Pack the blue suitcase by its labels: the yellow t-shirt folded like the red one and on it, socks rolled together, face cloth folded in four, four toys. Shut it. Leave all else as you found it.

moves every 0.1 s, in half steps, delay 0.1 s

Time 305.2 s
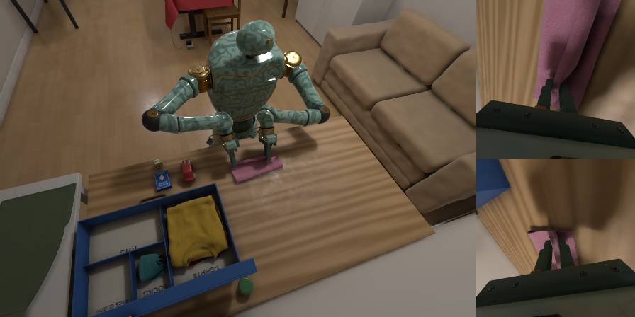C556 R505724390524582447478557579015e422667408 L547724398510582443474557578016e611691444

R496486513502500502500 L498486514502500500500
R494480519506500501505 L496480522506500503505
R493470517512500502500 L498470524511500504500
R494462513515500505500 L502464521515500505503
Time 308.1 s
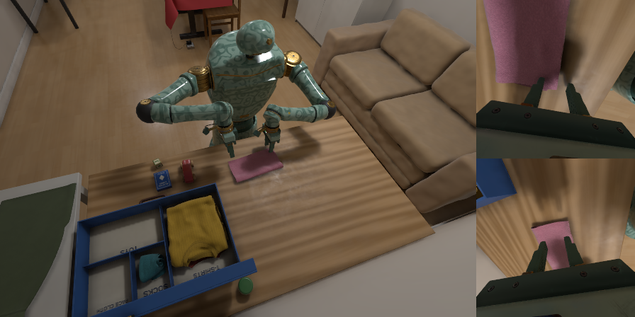C556 R501707395518594470474534590034e419657410 L550726416504599486471514595044e616684445

hold
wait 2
L500502502
hold
L500504500
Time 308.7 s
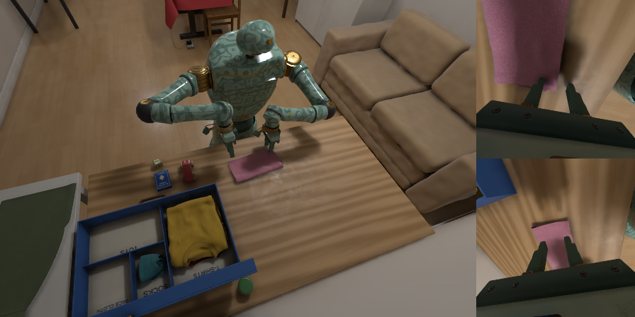C556 R501707395518594470474534590034e419657410 L550727417504599486471514595044e616684445

hold
L500504500
hold
L500504500
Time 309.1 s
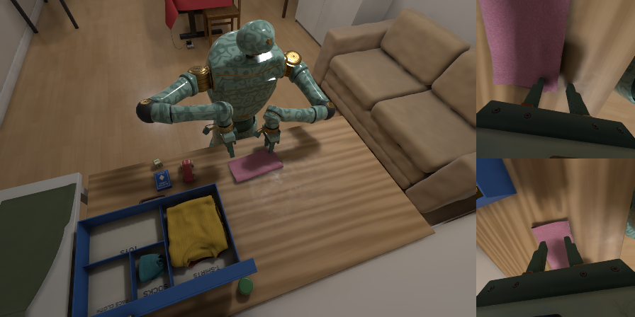C556 R501707395518594470474534590034e419657410 L550728416504599486471514595044e616685445

L500502500500500500496
L500502498
L500502498500500500494
L500502498
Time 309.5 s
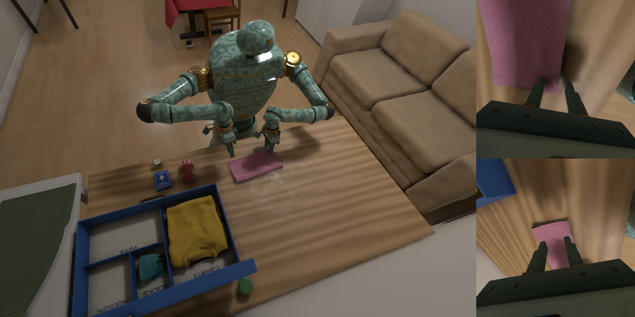C556 R501707395518594470474534590034e419657410 L550728416504599486471514595040e616686445

L502502498500500500495
hold
L500502498500500500496
L500502498
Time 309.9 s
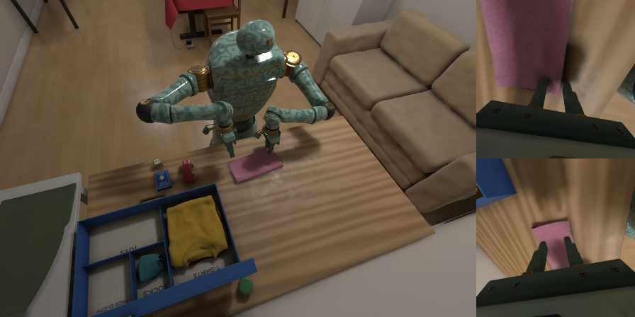C556 R501707395518594470474534590034e419657410 L550728415504599486471514595027e616686445

L500502498500500500495
hold
L502502498500500500496
L503502496
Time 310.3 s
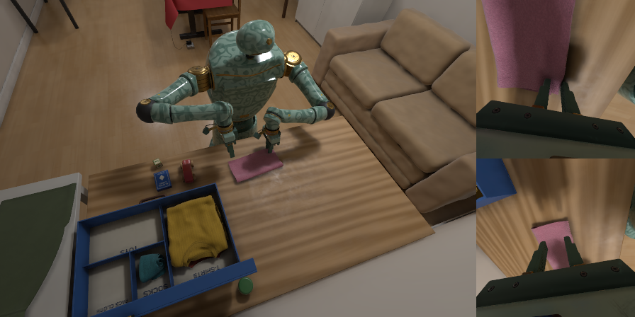C556 R501707395518594470474534590034e419657410 L550728415504599486471514595022e616686445

hold
hold
L500504500502500500493
hold
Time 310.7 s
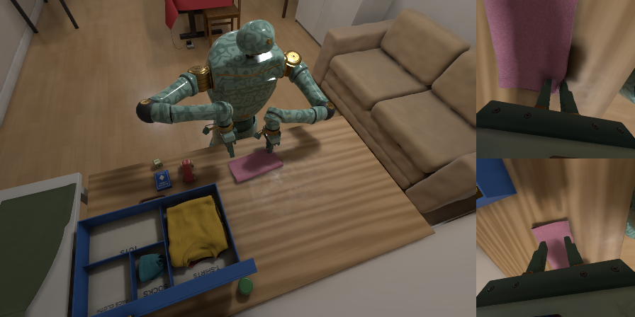C556 R501707395518594470474534590034e419657410 L551728414504599486471515595018e616686445

L500504502500500500496
hold
L500504502502500498497
hold
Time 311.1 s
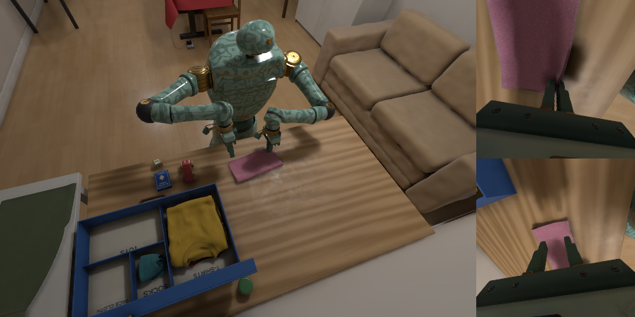C556 R501707395518594470474534590034e419657410 L551728414504599486471515595006e616686445

hold
hold
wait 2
L502492500498500500500
L503480496494500499500
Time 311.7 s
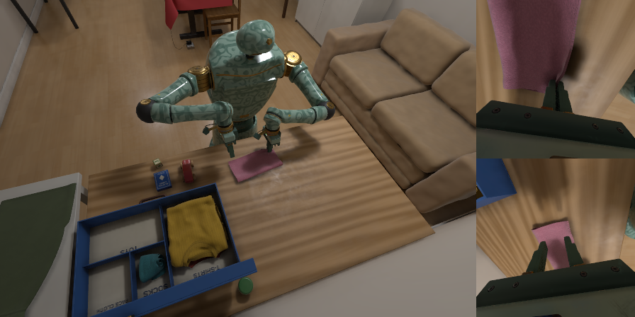C556 R501707395518594470474534590034e419657410 L551728414504599486471515595004e615686445

L506466489492500499500
L507454483490500498500
L511450475492500499500
L513454472494500499500
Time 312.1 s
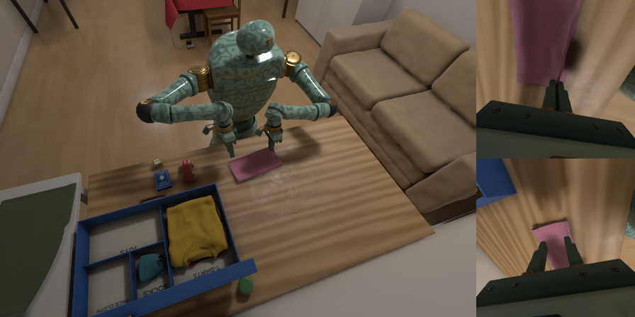C556 R501707395518594470474534590034e419657410 L552720411505598480471521594003e616680444

L514460468496500501500
L514464466496500501500e502490498
L515468462496500501500e498496498
L516472456e496498497
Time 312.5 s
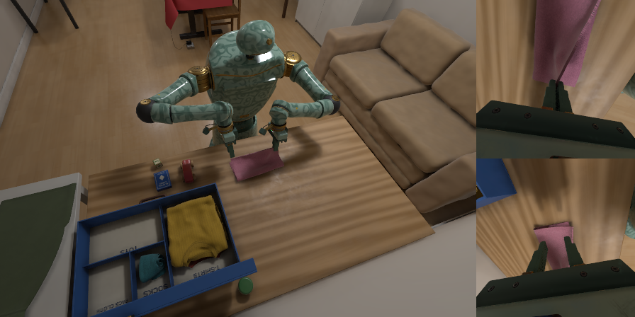C556 R501707395518594470474534590034e419657410 L555712404505597478471523593003e617676444

L516476454498500502500
L516482454
R500500500 L516486454498500502500
L516490454
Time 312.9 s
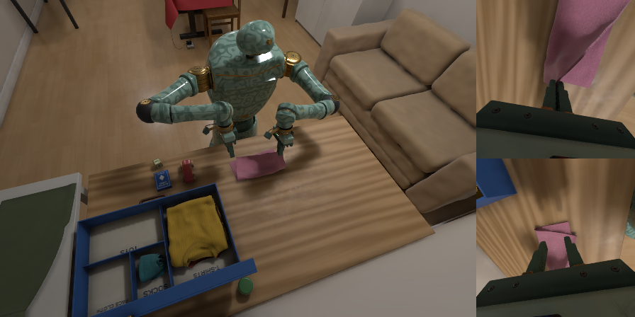C556 R501707395518594470474534590034e419657410 L559707394504597477471523593003e616675443

L513494464
L509496475
L502498488
hold
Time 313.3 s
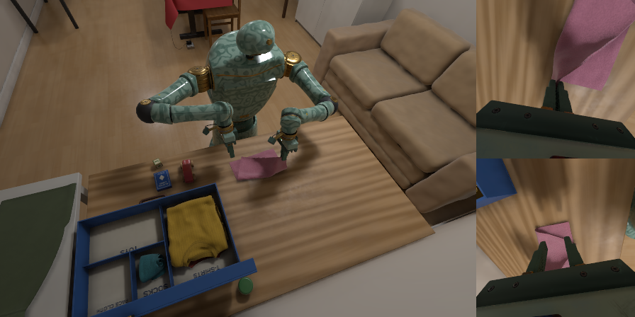C556 R501707395518594470474534590034e419657410 L561707388503597477471523593003e614676442

hold
L502498502500500502500
hold
hold
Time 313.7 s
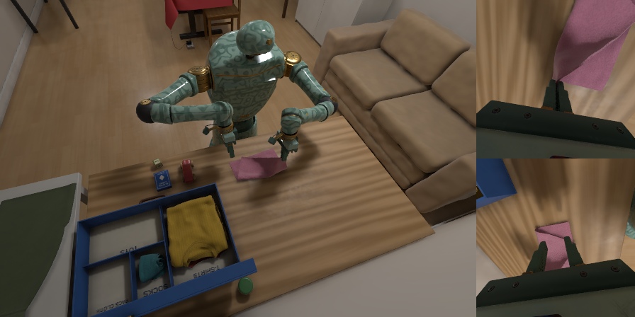C556 R501707395518594470474534590034e419657410 L561706387503597476471523593003e614676442

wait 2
L498498500
hold
L498498502
hold
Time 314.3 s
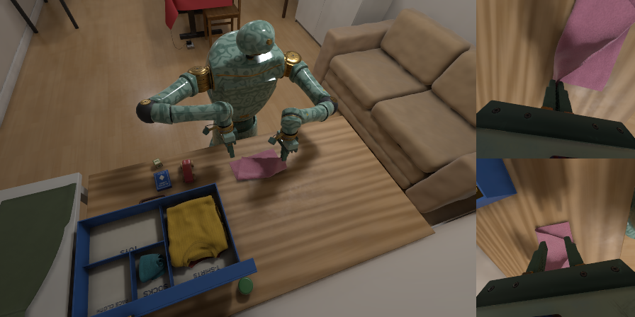C556 R501707395518594470474534590034e419657410 L561706387502597476471523593003e614676442

hold
hold
R511502508504504501503
R522506514510508502505e534492482
R535512521516514503500e543492473
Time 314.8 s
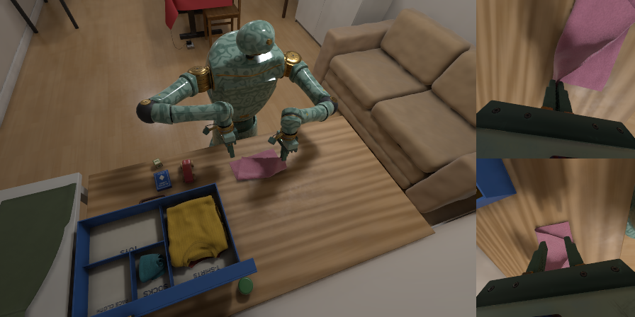C556 R502708395517594470475533591037e420657410 L561706387502597476471523593003e614676442

R542520526520520502503
R542528526524522502500
R538532523524522500500
R529536518522522500500
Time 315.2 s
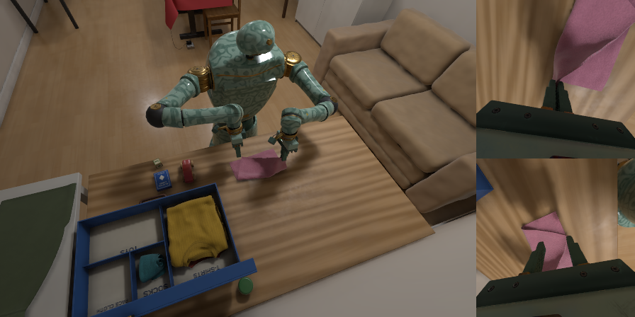C556 R510712400512598482486520597042e431657404 L561706387502597476471523593003e614676442

R522540512522522502500
R517546507518520503500
R513550506513516504503
R508542503508512503500
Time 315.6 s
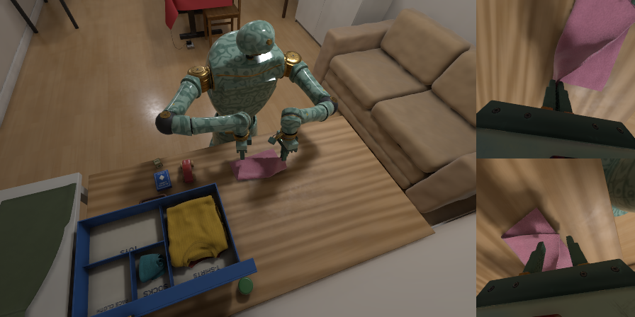C556 R515720402508600496502504600042e439664400 L561706387502597476471523593003e614676442

R502528502504508501500
R500514502
hold
hold
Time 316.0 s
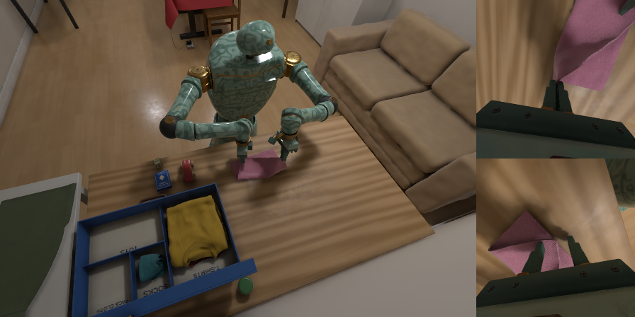C556 R516727403507600499508500600045e440668400 L561706387502597476471523593003e614676442

hold
R498498498500500500493
R499498494
R499498494500500500493
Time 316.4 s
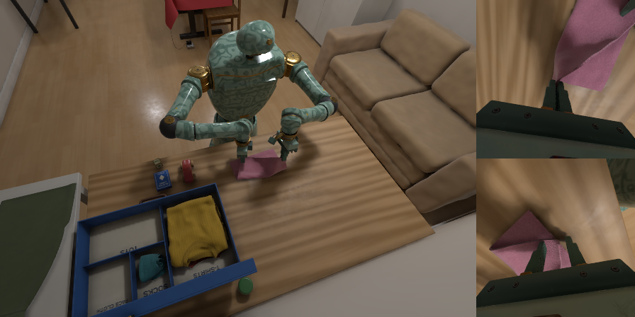C556 R516727402507600499508500600038e440668400 L561706387502597476471523593003e614676442

R499500494
R499500492500500500493
R499500492
R499498494500500500492
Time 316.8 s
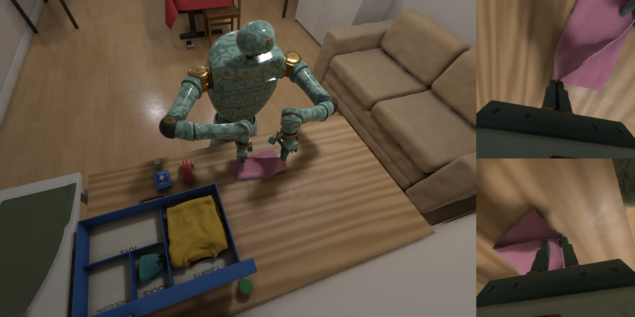C556 R516727401507600500508500600024e440668400 L561706387502597476471523593003e614676442

R499498494
hold
hold
R498500502500500500493
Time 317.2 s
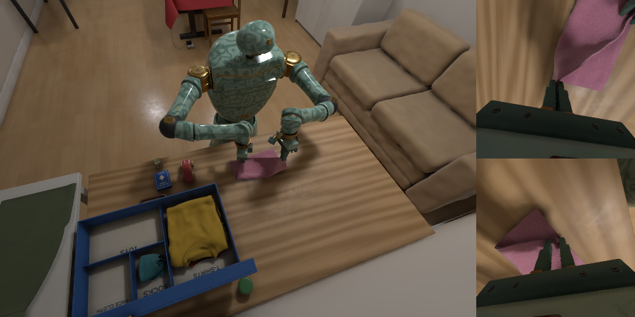C556 R516727400507600500508500600016e440668400 L561706387502597476471523593003e614676442

hold
R500500502500500500497
hold
R500500502500500500497
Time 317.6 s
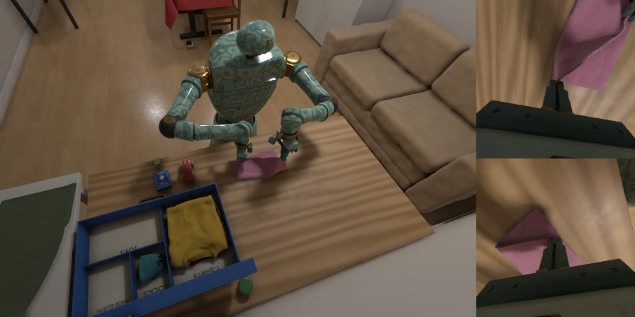C556 R516727400507600500508500600004e440668400 L561706387502597476471523593003e614676442

hold
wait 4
R499490496500498500500 L502498500
R498478489498494498500 L502498498500498500500
R495466481497490495500 L505498497502498500500
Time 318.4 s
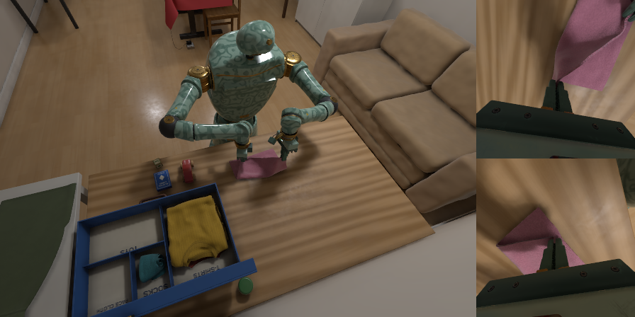C556 R516726399507600500508500600003e440668400 L561706387502597476471523593003e614676442

R494460475495488495500 L505498497502498500500
R494458468492486497500 L507498497502498502500
R492460464490484500500 L507498497
R491462462490484500500 L505500497500498500500
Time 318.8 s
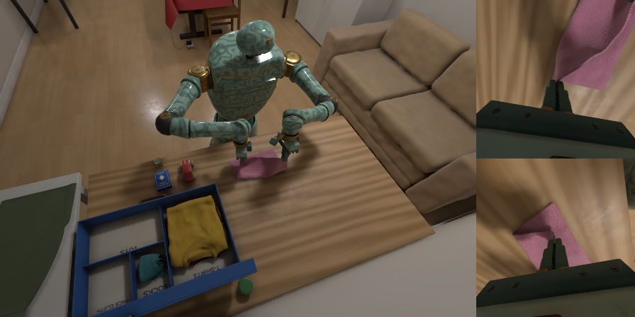C556 R515720395510599498501502600003e437664401 L562706386502597478469522593003e614676442

R491464460490484500500 L505500497500498500500
R492468456490484500500 L505500497502498500500
R494474454490484500500e497478504 L505500495502498502500
R497480451490484500500e502480502 L505502493
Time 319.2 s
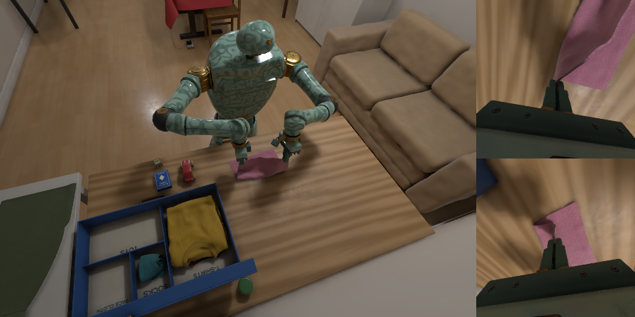C556 R513711385511599492487510599003e436659402 L563706385502598479468521592003e614676442

R497482449490484500500 L505502493
R499486449492486501500 L505500493500498500500
R501490449493488503500 L503500492
R503492448493488503500 L504500491500498500500
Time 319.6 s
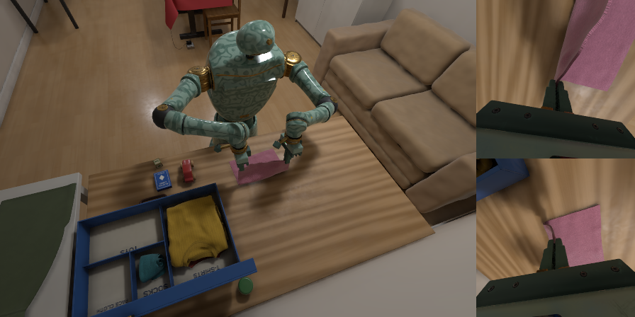C556 R513708374512598487476515596003e437656402 L565707384501598479467520592003e614676442

R505492450493488503500 L506502491
R503496460494490501500 L505500493
R503498474494492501500 L503500496
R502498488 L500498498
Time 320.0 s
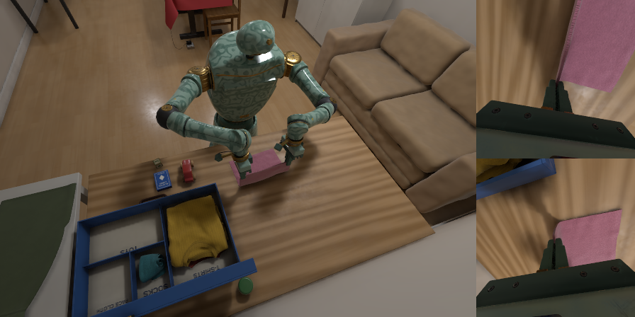C556 R514707364512598485468518593003e441655401 L566707382501598479466520592003e613677442

hold
L500498502500498500500
hold
hold
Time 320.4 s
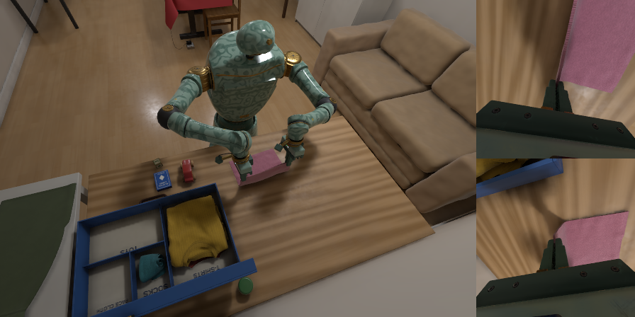C556 R515707362512598483467520592003e442655400 L566707381501598479466520592003e613677442

R496494511498500498500 L498496510496500501500
R492490521495500495500 L494492519492500501500e515510509
R488488532494498491500 L490492531489500502500
R487490538492498490500 L489494537487500502500
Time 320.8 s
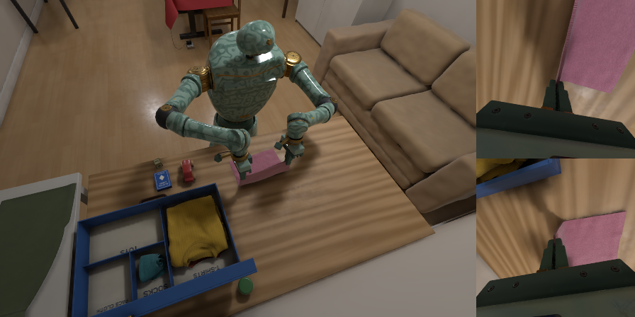C556 R514706363513598482467521592003e439655401 L565707382501597477465521591003e615677443

R486496544491500492500 L489500541488500500500
R486502544491500494500 L487504540490500498500
R484508544491500496500 L487508538491500496500
R484514542491500496500 L487512536491500496500
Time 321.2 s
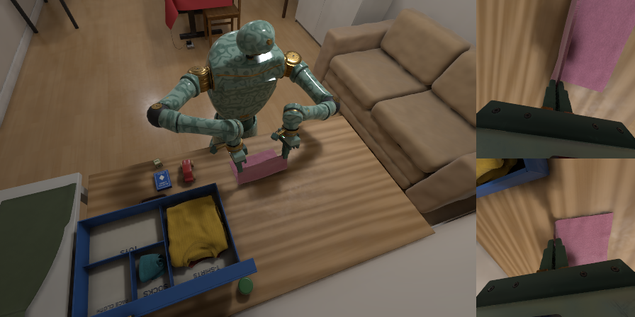C556 R511705373520595475468530590003e430657404 L563707391501595468465530589003e619679446

R486518542491500496500 L489516537491500496500
R489520541490500498500 L488520534491500496500
R489524537490500498500 L488524532491500496500
R488530532491500496500 L490528531492500497500e501524506
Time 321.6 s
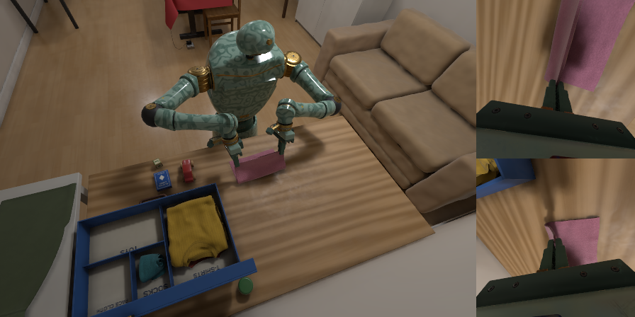C556 R508709381522592469470537588003e424659407 L560710398503592461466538586003e621680447

R489536528492500497500 L491532529492498497500
R489538526492500499500e486514508 L491534525492498497500
R491538525492500499500e489512506 L491536525492500497500
R493536525492500499500 L492534523494500499500
